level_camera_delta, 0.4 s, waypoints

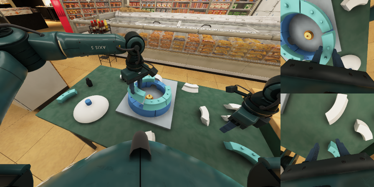R 363 370 175, 0 100 1, 85 0 53, 54. L -20 316 335, 0 100 0, -77 0 -63, 32. Base. Head 0 46. Camera 481, 0 72 70, 100 0 0

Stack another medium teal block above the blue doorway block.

R580520426499460499500 L500501502500500500468 B500500500
